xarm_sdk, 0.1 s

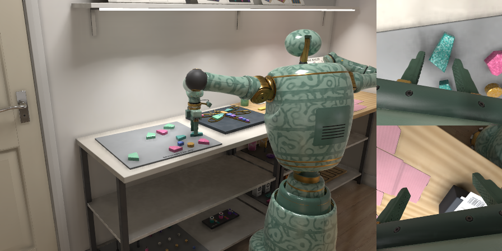R 399 -401 152, 0 0 -100, -87 49 0, 110. L 342 463 37, 0 0 -100, -100 8 0, 49. Base. Camera -1230 1031 638, 90 -30 -32, -32 -95 0
right.set_servo_cartesian([399.0, -400.8, 152.3, -179.9, 0.2, -119.4])
right.set_gripper_position(850)
left.set_servo_cartesian([341.5, 463.1, 37.1, 179.9, 0.1, -94.7])
left.set_gripper_position(382)
base.move(0.0, 0.0, 0.0)

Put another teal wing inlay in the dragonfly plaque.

right.set_servo_cartesian([398.9, -400.8, 152.4, -179.9, 0.2, -119.4])
left.set_servo_cartesian([341.7, 463.1, 29.3, 180.0, 0.2, -94.7])
base.move(-0.1, 0.2, 0.0)
